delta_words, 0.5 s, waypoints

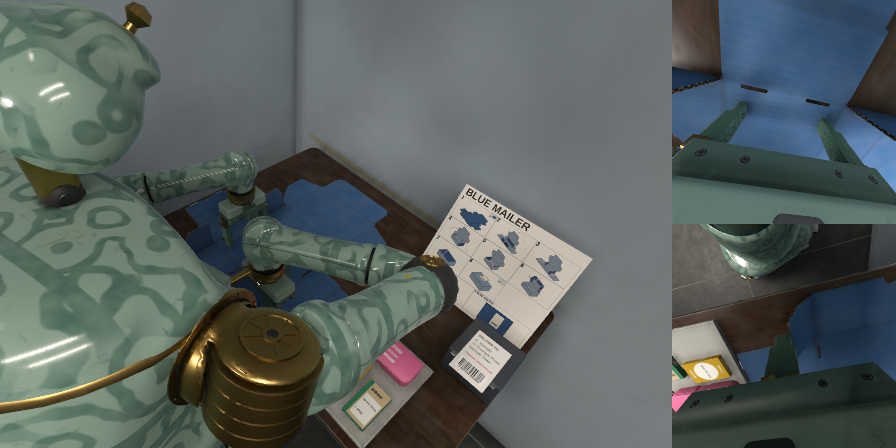R -81 742 481, 1 100 -1, -70 1 72, 0. L -176 797 745, 3 100 -3, 72 0 69, 99. Base. Camera 1532, 6 71 71, 100 -8 0

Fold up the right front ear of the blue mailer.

R left 43 down 5 away 49 tipaway 8 tipleft 7 open 1 L left 3 down 12 near 1 tipaway 0 open 1 B500500500
